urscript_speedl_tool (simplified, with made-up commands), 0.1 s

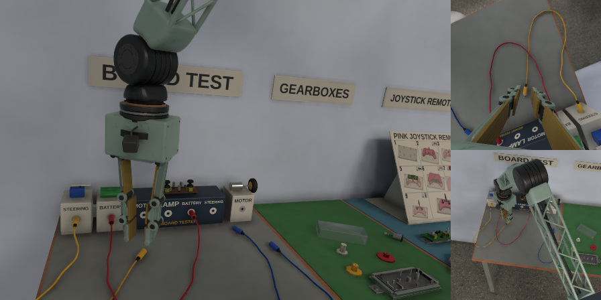R -141 345 596, 0 100 0, -98 0 19, 30. Base. Camera 416, 3 25 97, 99 -11 0

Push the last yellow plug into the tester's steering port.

speedl(in_tool([-0.004, 0.000, 0.147, 0.00, 0.00, 0.00]), a=5)
rq_move(211)
set_base([0.000, 0.000, 0.00])
